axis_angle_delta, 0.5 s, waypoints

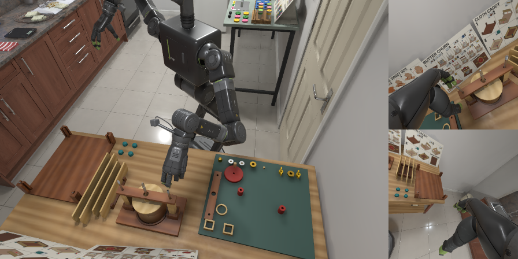R 272 -317 437, 0 0 -100, 100 0 0, 96, tips 15 -12 123, 21 106 124, 4 106 125, -13 107 122, -28 104 102. L 477 440 283, 8 -11 -99, -83 -56 0, 46, tips 15 -16 124, 24 -78 126, 6 -77 125, -10 -41 65, -22 -39 60. Base. Camera 696 861 1042, -42 -52 -74, -74 67 -4

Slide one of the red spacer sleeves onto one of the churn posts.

right position: -0.1 0.0 0.0; rotation: -0.95 0.30 -0.07 0.1
left position: -15.2 8.8 -10.0; rotation: 0.49 0.28 -0.83 7.9; thumb: 0.0 0.0 0.0; middle: 0.0 0.1 0.0; ring: 0.0 0.0 0.0; little: 0.0 0.0 0.0
base: 0.0 0.0 0.0
